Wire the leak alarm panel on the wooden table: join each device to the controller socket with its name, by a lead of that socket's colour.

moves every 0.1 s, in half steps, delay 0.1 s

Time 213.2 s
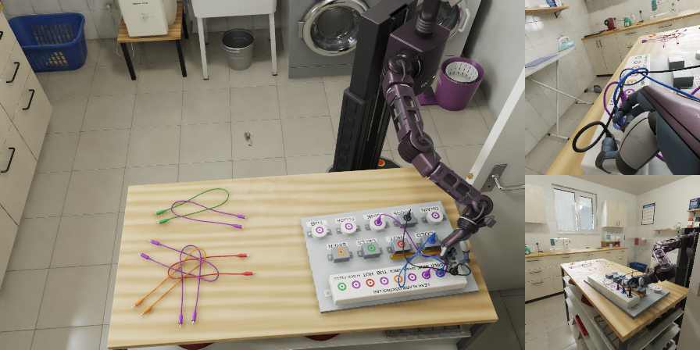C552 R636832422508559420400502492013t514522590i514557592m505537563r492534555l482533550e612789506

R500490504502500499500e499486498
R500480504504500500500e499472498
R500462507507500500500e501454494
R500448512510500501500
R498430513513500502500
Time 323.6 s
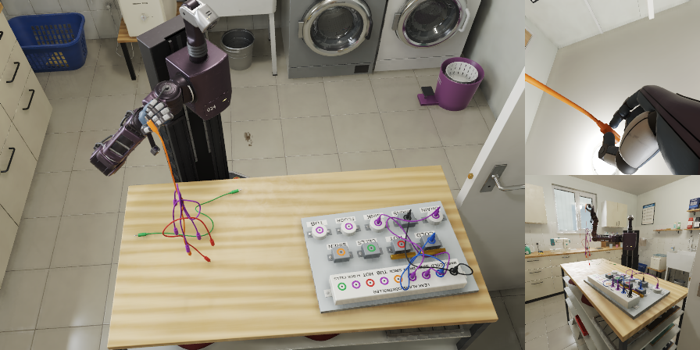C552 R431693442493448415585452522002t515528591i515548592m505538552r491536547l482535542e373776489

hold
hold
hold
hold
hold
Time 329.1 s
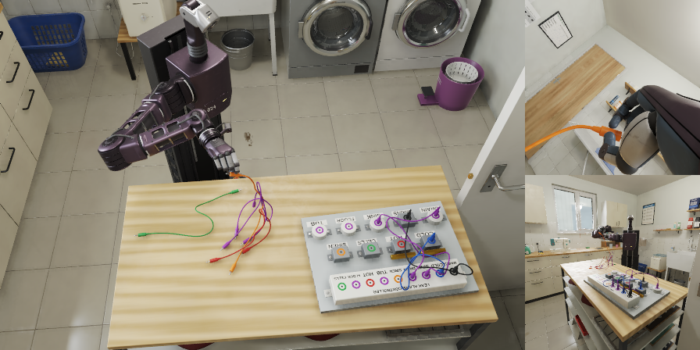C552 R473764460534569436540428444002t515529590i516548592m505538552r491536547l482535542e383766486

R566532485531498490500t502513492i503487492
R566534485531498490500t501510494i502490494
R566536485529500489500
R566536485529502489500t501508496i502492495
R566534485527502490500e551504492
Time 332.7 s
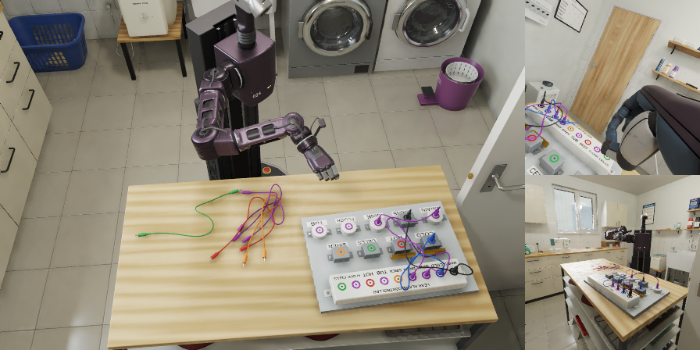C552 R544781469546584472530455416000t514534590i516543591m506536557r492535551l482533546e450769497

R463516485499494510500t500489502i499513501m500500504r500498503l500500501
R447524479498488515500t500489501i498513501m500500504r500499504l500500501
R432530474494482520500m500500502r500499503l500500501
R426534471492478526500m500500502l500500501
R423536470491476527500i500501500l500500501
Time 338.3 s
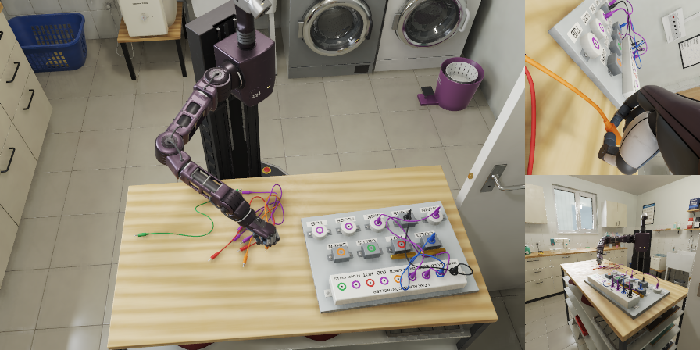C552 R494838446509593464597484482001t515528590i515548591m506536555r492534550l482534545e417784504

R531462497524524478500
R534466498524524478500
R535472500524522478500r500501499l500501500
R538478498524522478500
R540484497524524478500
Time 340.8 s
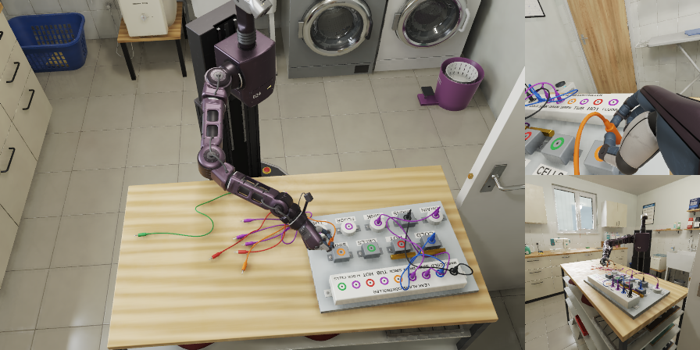C552 R545828442581558507510498401001t514528590i515548591m506537553r491536547l481535542e450794497

R499512503
R499504503
hold
hold
hold
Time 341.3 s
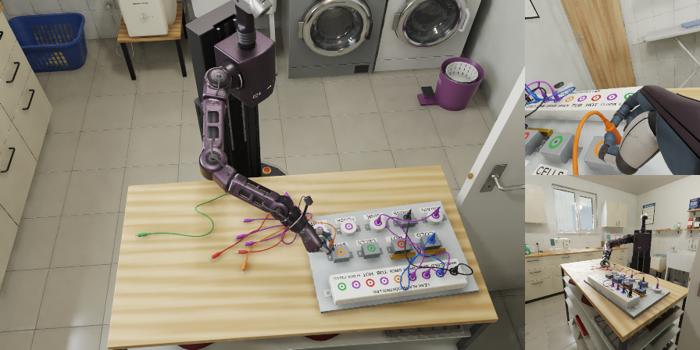C552 R545831441583556507508500400001t514528590i515548591m506537553r491536547l481535542e451796498

hold
hold
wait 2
R507500503
R517502504502500499500
R530508503502500496500
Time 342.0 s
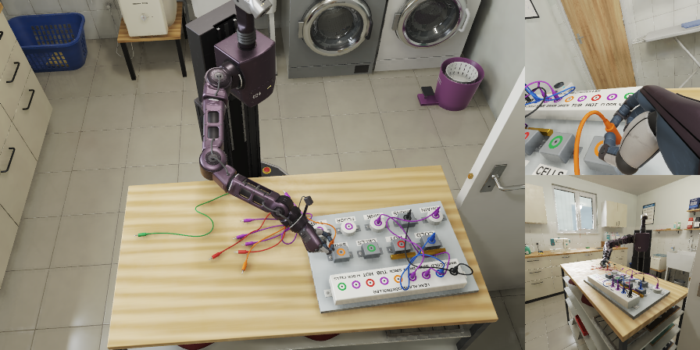C552 R545831441583556507508500400001t514528590i515548591m506537553r491536547l481535542e451796498

R539510502504500495500
R538514500
R533512501502502496500
R520510502
R509508504
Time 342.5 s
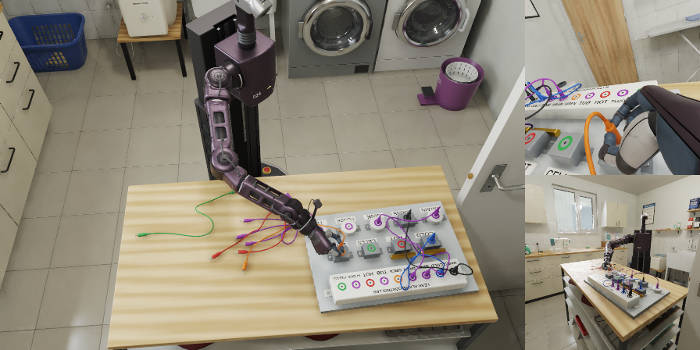C552 R553834441584553508508503400001t514528590i515548591m506537553r491536547l482535542e460798499

R502504503
hold
hold
hold
hold
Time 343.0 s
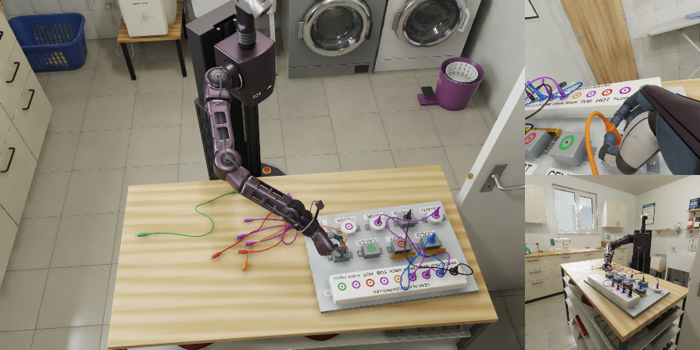C552 R555835441585552508508503400001t514528590i515548591m506537553r491536547l481535542e462799499

R498500501501500497500
R497502502504500495500
R497506502
R499506503
R499506503
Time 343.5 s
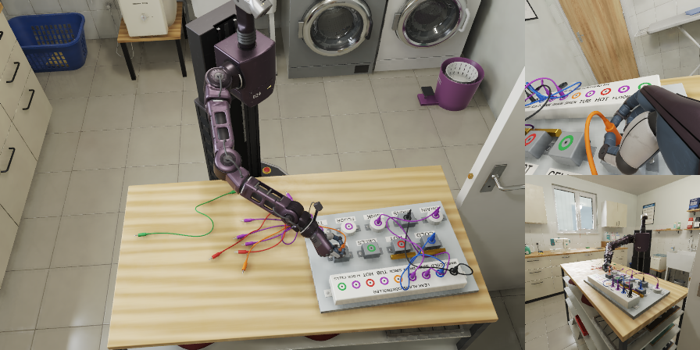C552 R554836441586550509508505400001t514528590i515548591m506537553r491536547l481535542e462799499

R498506504
hold
hold
Rt502507498i502491495r500501500
Rt502509497i502490494
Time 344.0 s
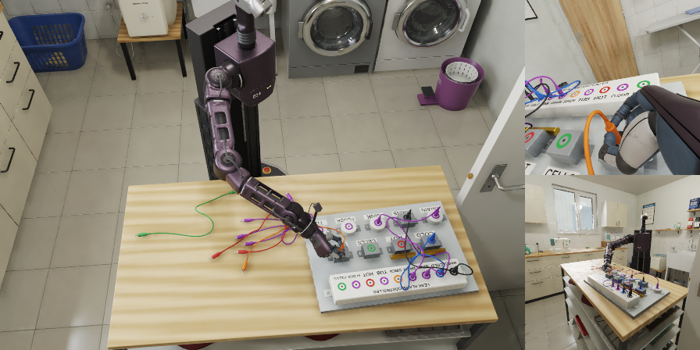C552 R554837441586550509508505400002t515528590i515548591m506537553r491536547l482535542e462800499

Rt502510496i503488493
Rt501509497i502490494
Rt501510496i502489493
R500500504t502513494i503487491
R499502503t501509496i500490494m500501499e502494499
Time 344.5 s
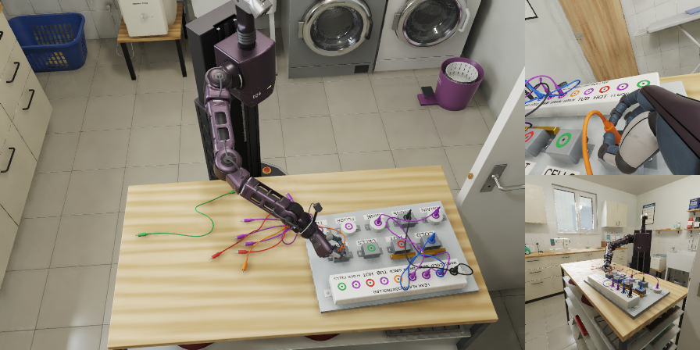C552 R554837441586550509508505400001t515528590i519547591m506537553r491536547l482535542e462800499

R499504503t501505498i499494496
R499508503t501507497i501492495
R499510503500500500500t501509496i502490493
R499512503t501511495i502489493
R500508504t501512494i502487491
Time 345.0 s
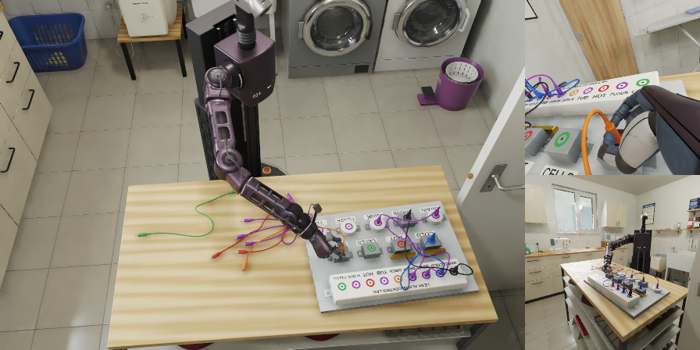C552 R554838441586550509508504400002t516528590i517548591m506538552r491536547l482535542e462799499

Rt501514493i501487491
Ri501486490
hold
hold
R500502504t501511495i502488492
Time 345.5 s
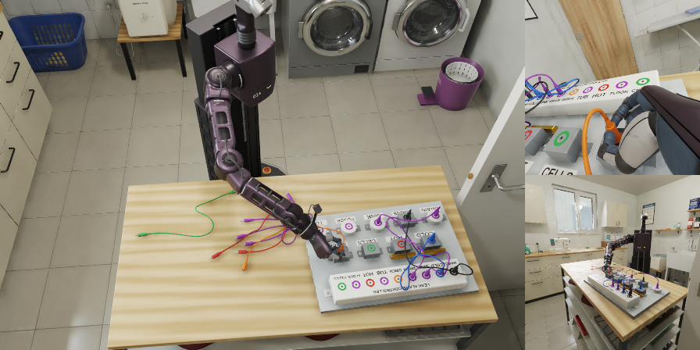C552 R554839441586550509508504400001t516529589i516548591m506538552r491536547l482535542e462800499

R500500504t500504498i500495497
Rt500499500i500501500
R499498503t500497500i500503500
R498492501t500496500i500503500
R498482501
R497476502t500499500
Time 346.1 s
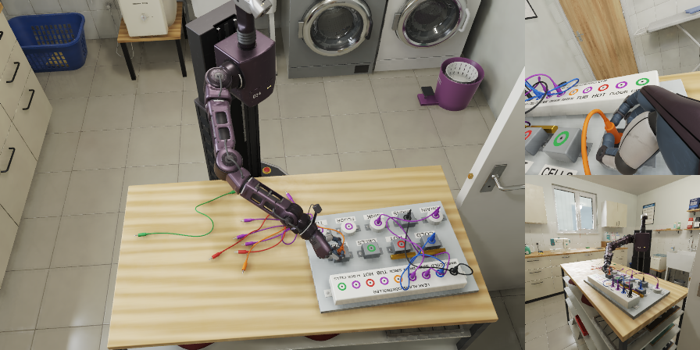C552 R554838441586550509508505400006t516525589i516551591m506538552r491536547l482535542e462799499

R496478500i500502500m500499503r500500501l500499501
R497486502t499501501m500498506r500498505l500498504
Rt499500501i499502501m500499507r500499504l500499503
Rm500499506r500498506l501499505
Rm500500504
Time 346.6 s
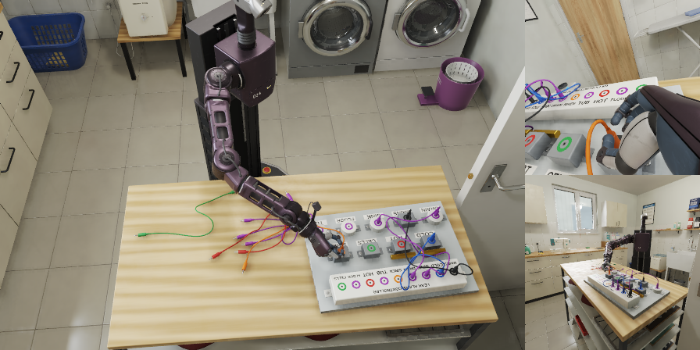C552 R553835440586550509508505400007t515525590i515553591m506537558r491535551l481534546e461798499

Rr500499504l501499503
Rt500505500i501495500m499500502l500499502
R501496502
Ri501495500m500500501l500500501
Ri500495500
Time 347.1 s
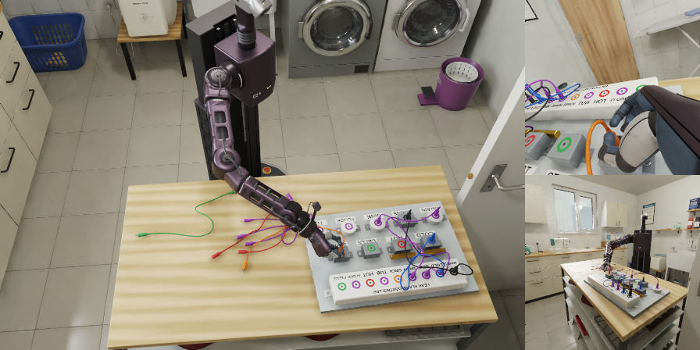C552 R553835440586550509508505400001t515529590i515550592m505536562r492534555l482532550e461797499

Rt500497500i500495500
Ri501495499
Rt500501499
Rt501510496i502492495m500500498r500500498l500500498
Rt500505500i500498500m499500500r500501500l501500500
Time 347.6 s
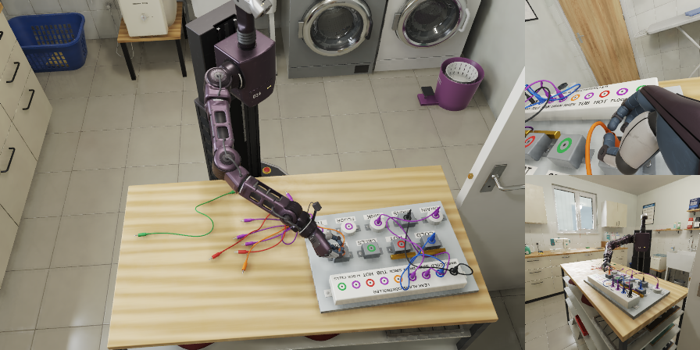C552 R553835440586550509508505400000t515528590i516544592m506536562r491534555l482533550e461797499

Rt500505498i500495497
Rt501511494i501488492m500500498r500500498l500501499
Ri502488492m500500498r500500498l500500498
R502498503t501504498i501496497m500500499r500500499l500500499
Rt501499500i501501500m500500501r500500501l500500501
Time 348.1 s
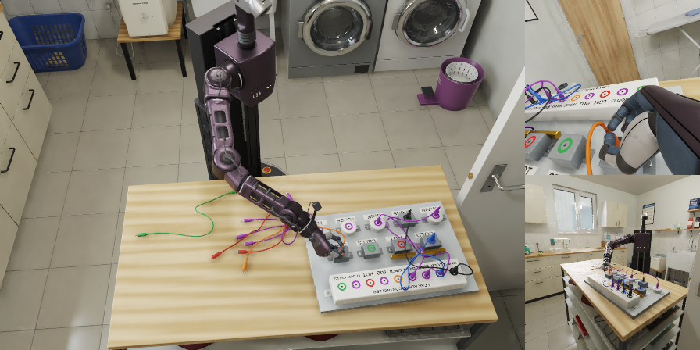C552 R553834440586550509508505400000t514528591i516544592m505536560r492534553l482533548e461797499

R501496502t501497500i501504500l500500501
R499496503t500495500i500506500m500500501r500500501
Rt500493500i499510500m500500501r500500501l500500501
R500500504t500498500
R500500504t500501500i498504500
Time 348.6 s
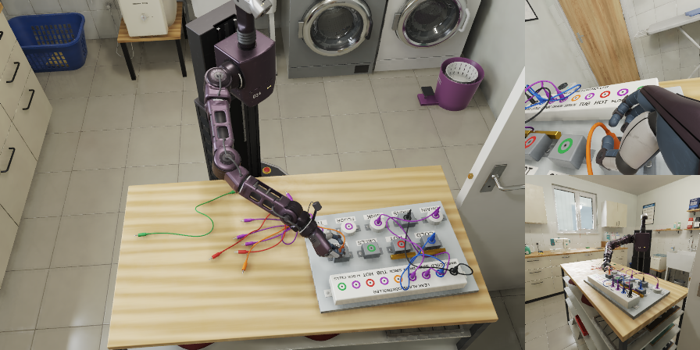C552 R553834440586550509508505400008t515523590i516552592m505536562r492534555l482533550e461797499

hold
R500500504
hold
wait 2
R505498504497500499500t500505500i501495500
hold
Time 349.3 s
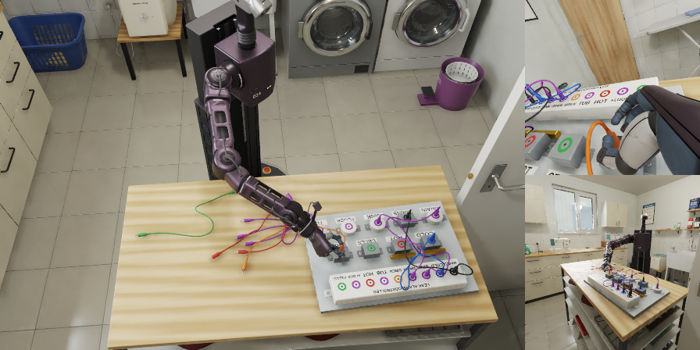C552 R553835440586550509508504400007t515525590i515554592m505536562r492534555l482533550e461797499

R505498504i501494500
Rt500499500i500494500
Rt500496500i500495500
Ri500495499
Rt501505498i501495497
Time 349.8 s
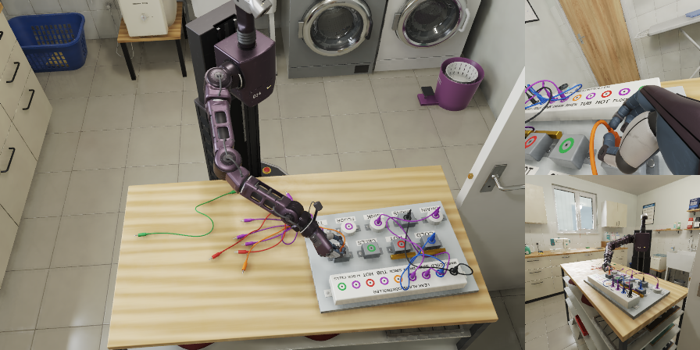C552 R554835440586550508508504400001t514527591i516546592m505536562r492534555l482533550e462798499

Rt501513494i502490493m500500498r500500498l501500498
Rt502519490i503486489m500500497
Rt502518490i503485489r500500497
Rm500500497l500500498
Rr500500498
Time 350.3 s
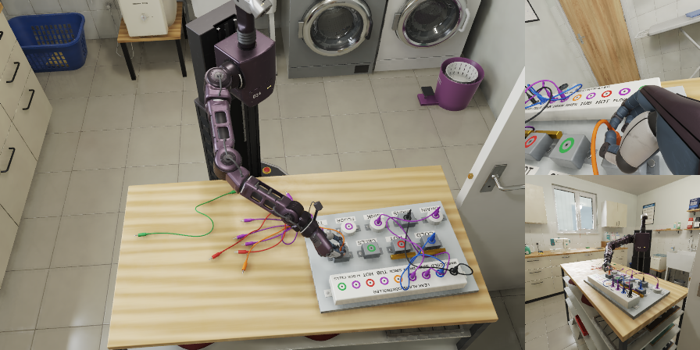C552 R554835441586550508508504400000t515531589i516543590m505536559r492534553l482533548e462798499

R498498504t502517490i503485489m500500497r500500498l500500498
R498500504r500500498l501501498
R498506504
R499510503t503517490m500500498r500500498l500500498
R499514503
R501518502
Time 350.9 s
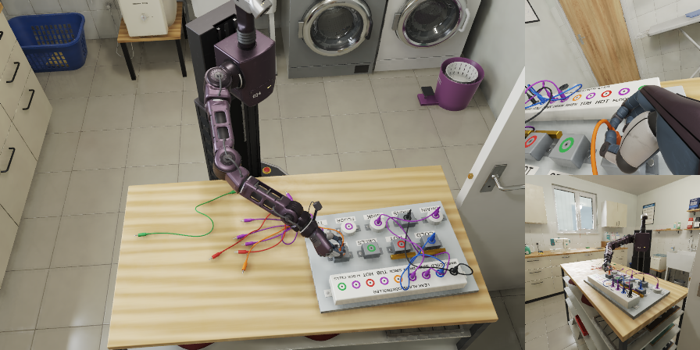C552 R554835441586550508508503400000t515531589i516543591m505536555r492534550l483534545e461798499

R501522502i503484489m500501499r500501498l500501499
R501526502
R501528502
R501522502
hold
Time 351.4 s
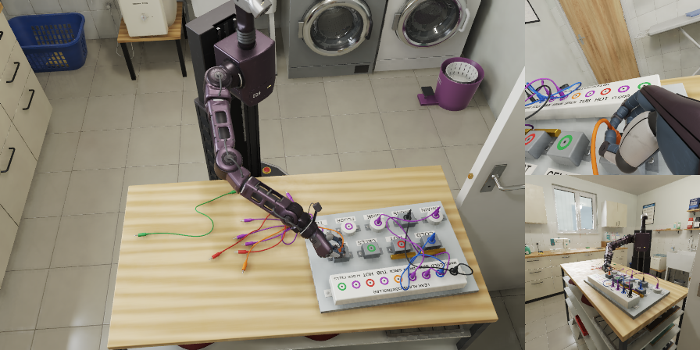C552 R554837441587549508508503400000t516531589i516543590m505537553r492535547l482535543e463799499

Rm500501499r500501499
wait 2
R500506500t501515493i503487491m500500501r499501501
R498492501t500506498i501497497m500499504r500499501l501499503
R501490502t499495501i499509500m500498507r500499505l501498506
R499492503t499491502i498513501m500499508r500498507
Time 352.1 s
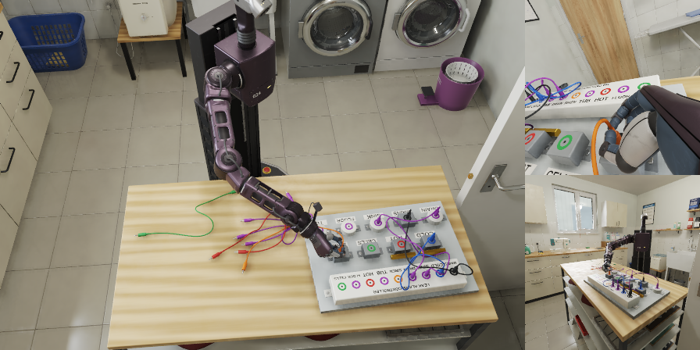C552 R554836441586550508508503400000t515531589i517544591m505537555r492535548l482534545e462799499

R495492503t500490502i498514501m500500506
R486494504t499494501i498507501r500500504
R475492501t500498500r500500502l500500501
R465488500
R458482500t500501500i500499500
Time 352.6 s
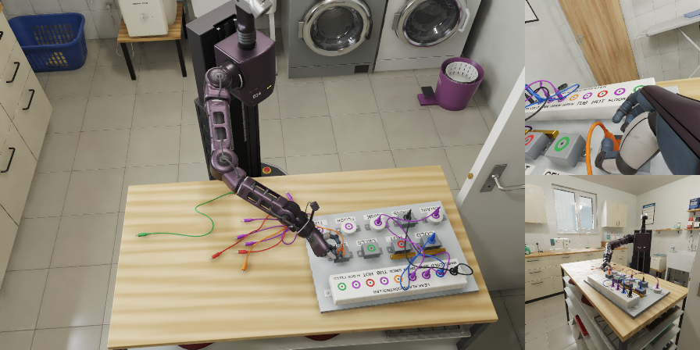C552 R551835440586550508508504400013t514521591i514558592m505537562r492534555l482532550e459799499

R456474501
R462460502
R471448502e464466494
R480436503e472458493
R489424502e478454495
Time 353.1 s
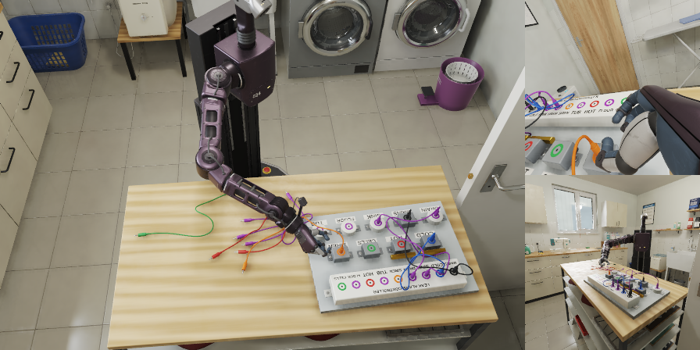C552 R542826440586550508507503400012t514522591i514557592m505537562r492534555l482532550e448794497

R496422505e485460495
R499428506e491466496
R500444504e494476499
R500462504e494480499
R499480503e497490499
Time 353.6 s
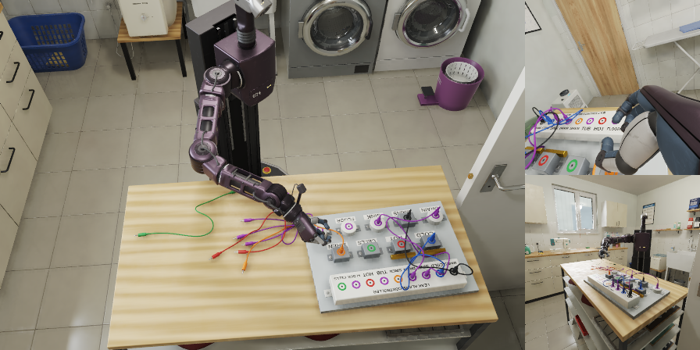C552 R541810440586550508508503400012t514522591i514557592m505537562r492534555l482532550e445785496

R499492503
hold
hold
hold
R490498504
R477498505499500503500
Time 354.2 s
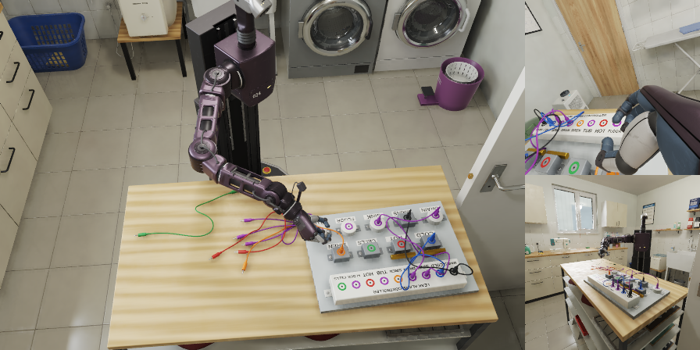C552 R540808440586550508508504400012t514522591i514557592m505537562r492534555l482532550e444784496

R458500505496498509500
R442500505492496514500
R429502506490492522500
R420504507487490529500
R417504506486490534500
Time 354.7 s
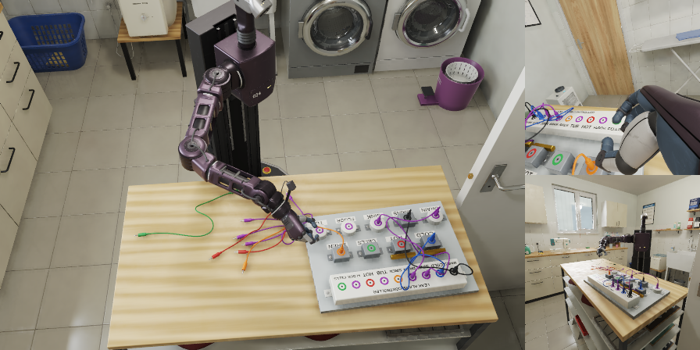C552 R529809440581558508510500400012t514522591i514557592m505537562r492534555l482532550e435782498

R417504506484488535500
R417504506484488535500
R418506508485488537500
R420506507485490537500
R420504507485488537500
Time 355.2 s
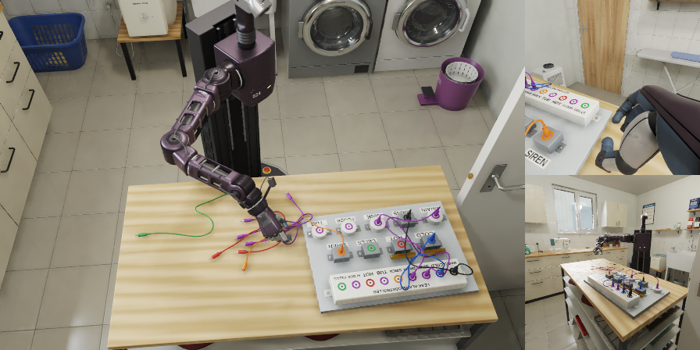C552 R508811441559580506520492402012t514522591i514557592m505537562r492534555l482532550e422779502

R419504505484488535500
R420506507484488535500
R419506505484490535500
R420506507485490537500
R420508507485488537500
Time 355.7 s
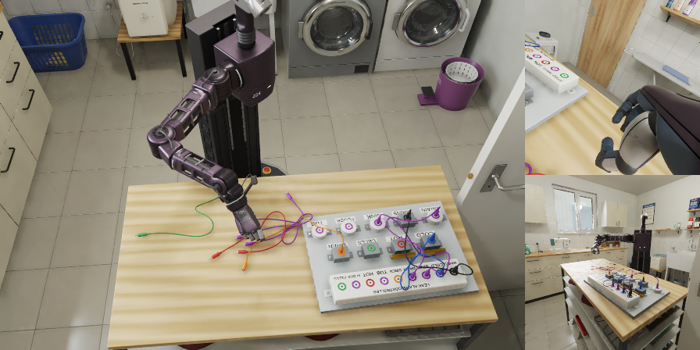C552 R487813442532595499533488406012t514522591i514557592m505537562r492534555l482532550e412778507

R422508506485488537500
R422508506484488535500
R422508506483490537500
R427514507484490535500
R434522508485490537500
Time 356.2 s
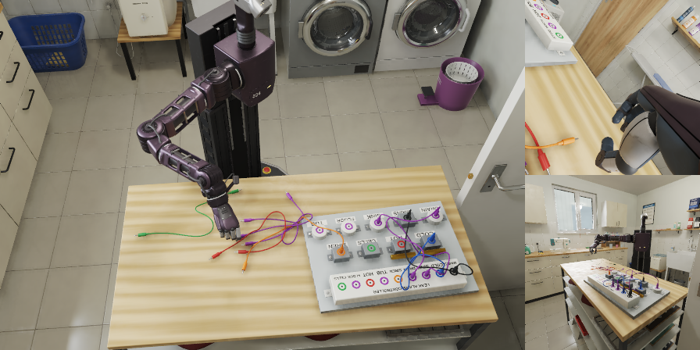C552 R465816443502599487546487412012t514522591i514557592m505537562r492534555l482532550e403778513

R449536505485488537500
R465550505485488537500
R484568505485488537500
R496580505484490535500
R505584504485490533500
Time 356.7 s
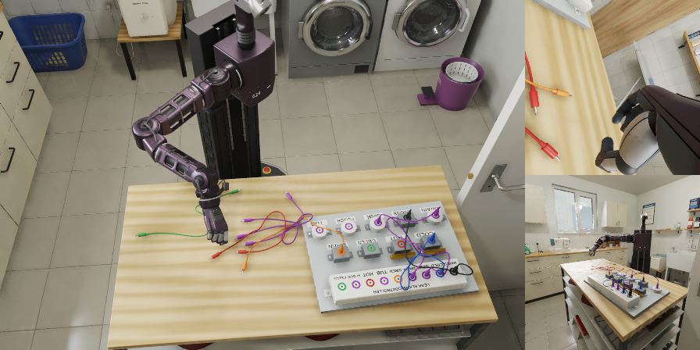C552 R453826443473593473557493418012t514522591i514557592m505537562r492534555l482532550e399780516

R505582504486490530500
R505572504490492525500
R502560503491494520500
R504540502
R501526502497498507500
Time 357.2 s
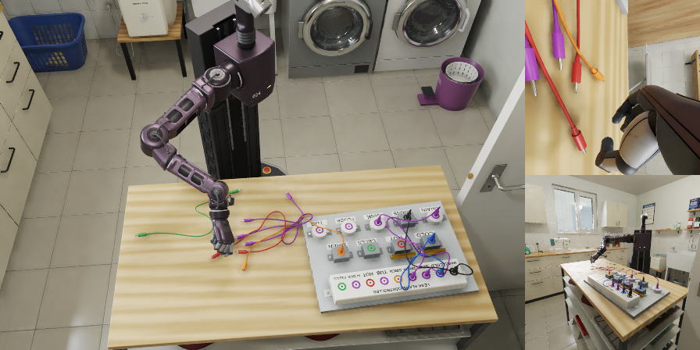C552 R453844443455580461564499423012t514522591i514557592m505537562r492534555l482532550e405783512

hold
hold
R501498502
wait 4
R503498501
hold
hold
hold
R497504502500506500500t500501499i500498499
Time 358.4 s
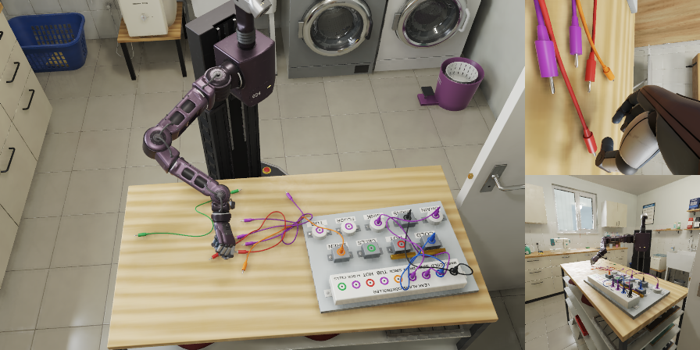C552 R453848443453579460565500424012t514522591i514557592m505537562r492534555l482532550e406784511

R492508502500510500500t501505498i501494498m500500498r500500498l500501499
R489516505500516500500t500502499i500497499m500499500r500500499l500501500
R487520506500518500500t501506498i501494498m500500498r500500498l500500499
R490524504500514500500t500499501i500502501m500500501r500500501l500500501
R495524503
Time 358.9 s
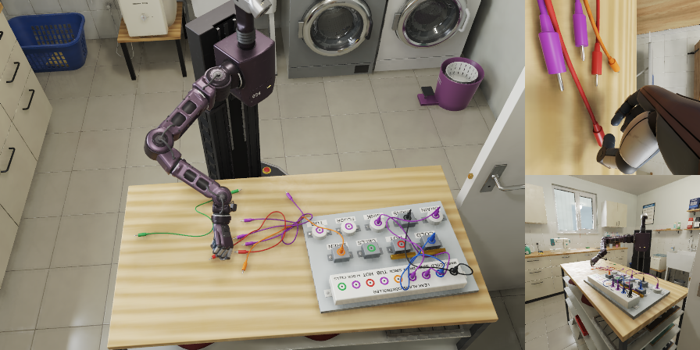C552 R450851444449579465556500417004t515527589i515551590m505536561r492534554l482533549e407785510

R499518503500502500500
R499512503
R501506502
hold
Rt500499501
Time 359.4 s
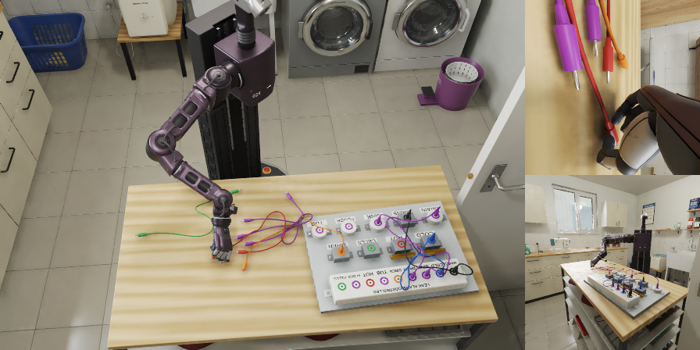C552 R450854444449579466555500416008t514525590i515555591m505536562r492534555l482533550e409786509

Ri499501501
Rt500498501
R501502502t500504501i500496501
R502500503
R501500506t501504500i501495500
R500500504i501494500
Ri501495500
Rt500497500i500499500
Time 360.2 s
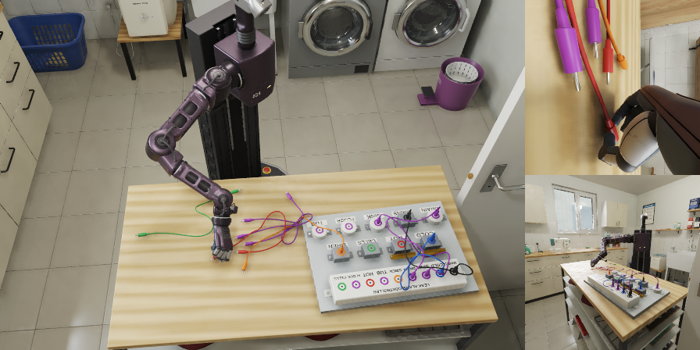C552 R450854444449579466555500416003t514528591i515551592m505536562r492534555l482533550e408786509

Rt500502498i500496498m500500499r500500499l500500499
Rt501508496i502492495m500500497r500500497l500500498
Rt501510495i502490494l501500498
Rt501507497i501493496m500500497l501500498
Rt501508496i501491495m500500497r500500498l501500498
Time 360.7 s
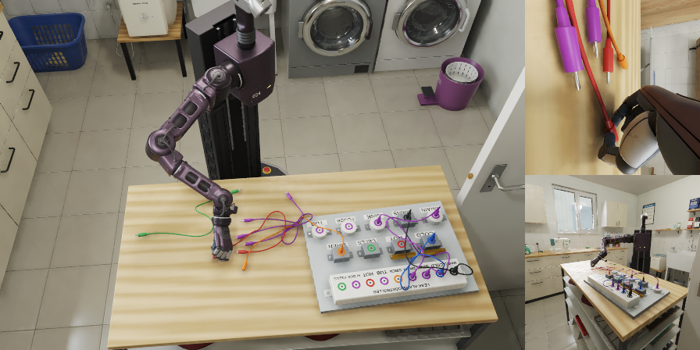C552 R450854444449579466555500416002t515528590i516549591m505537560r492534553l482533549e408786509

R501498502t501504498i501495497r500500498
R502488503m500500497r500500498l500500498
R506474506502500499500r500500498l500500498
R508454509504502495500t500507497i501493497m500500498r500500498
R511436514508504490500
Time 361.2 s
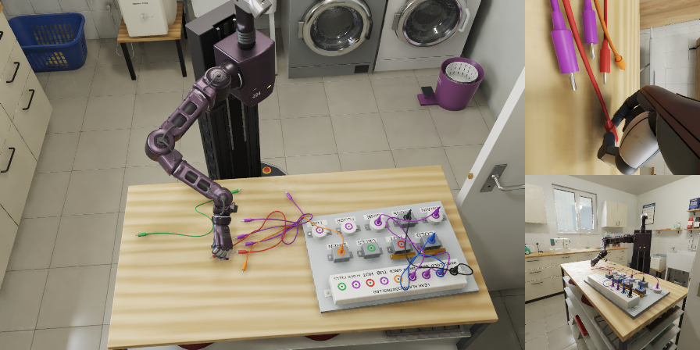C552 R450852445449579467555500416002t515528590i515548591m505537555r492534550l482533546e408786510

R517418520513506483500m500501498r500501498l500501498
R524408528515506479500
R532404537518506475500t501508497i502492496
R537408545521508473500t501510496i502491495r499501499l500501499
R543414551523508472500t501512495i502489494
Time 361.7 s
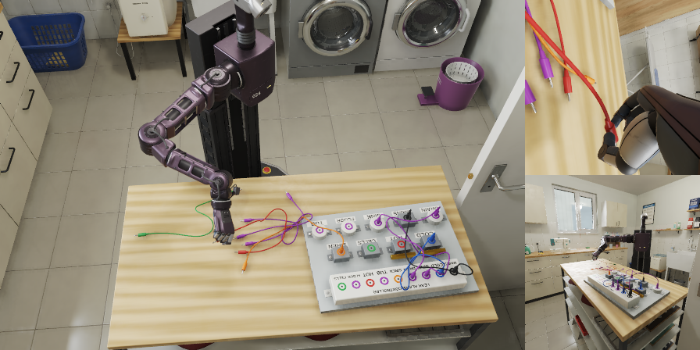C552 R455833450460589477551501414002t515528590i515548591m505538553r492534548l482534543e403781513

R548420555521508473500t501513493i502488492
R550422558521508473500t502514492i502486491r500501500
R550424558521508473500t502516491i502485489
R540440546518506480500e509486495
R531456535514504484500
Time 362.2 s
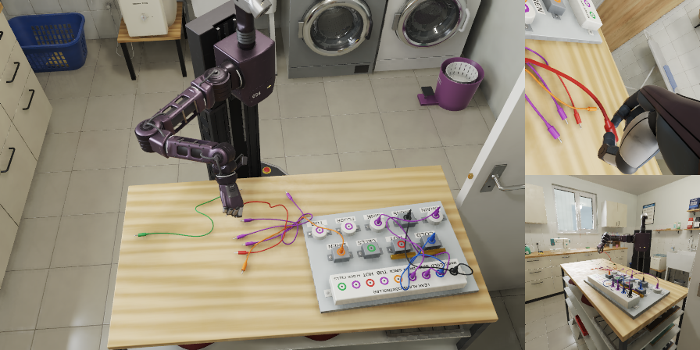C552 R467814464481598496546505411002t515528590i515548592m505538553r491536547l482535543e402778513

R526466526510504487500t501514492i502486491m500500499
R522470524509504488500t501509496i502491495r500501499
R525462529509504488500t500507497i500493496
R535446542512506481500e502468503
R545428554511506472500t501506497i499493496e497464507
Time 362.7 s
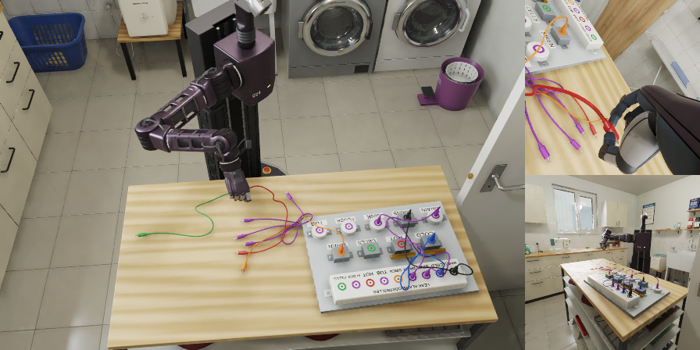C552 R474805472494600506544508411001t514529590i517548592m505538552r492536547l482535543e404774512

R548422560510506466500e497472507
R546426559508504467500t502508496i502492495e497476507
R541436552506504471500t501510495i502490494e499486503
R533446543503504475500e499490503
R526462531500502481500t500507496i501493496
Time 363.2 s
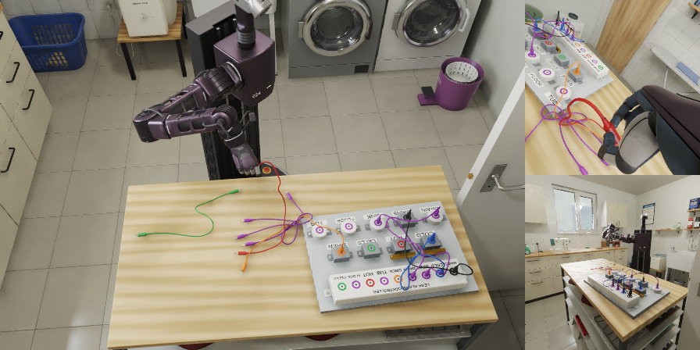C552 R485787485519597513542504409002t515528590i516548591m505538552r492537547l482535543e404767513

R517474520500502488500
R509488511501500494500
R503496505501500497500t501506497
hold
R501500502
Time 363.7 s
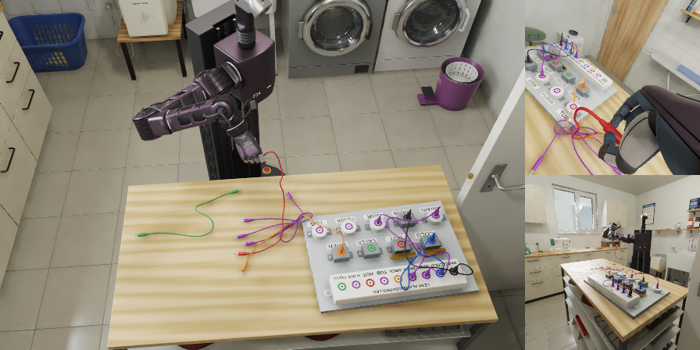C552 R489782490529595513540500409001t515528590i515548591m505538552r492537547l482535543e404765514

hold
hold
hold
hold
B502505500
B506514500
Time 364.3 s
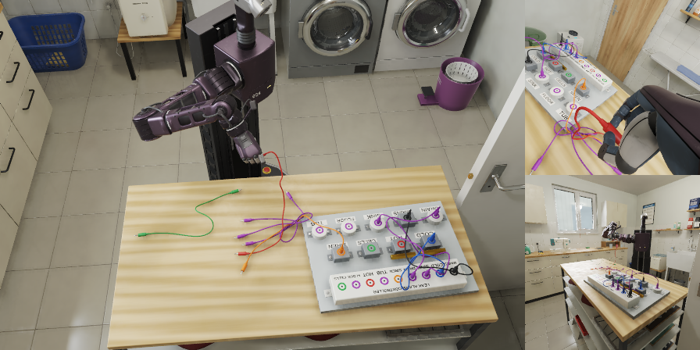C552 R489782489529595513540500409001t515528590i515548591m505538552r492537547l482535543e404765514

B511526500
B516536500
B520545500
B523552501
B525557501
